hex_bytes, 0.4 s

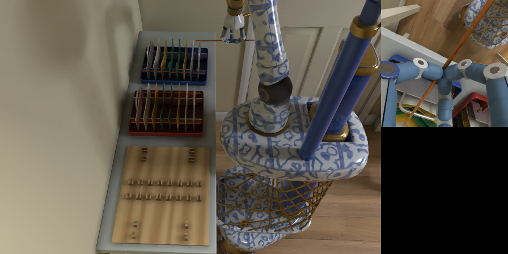R 164 998 1213, 1 100 -1, -5 -1 -100, 0, tips 0 -11 132, 6 4 132, -5 3 132. Base. Camera 1143, -1 80 60, 100 2 0

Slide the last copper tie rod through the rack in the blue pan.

9CD4E994D7DF7ED7FCFCE800800800800800800800800800800800800
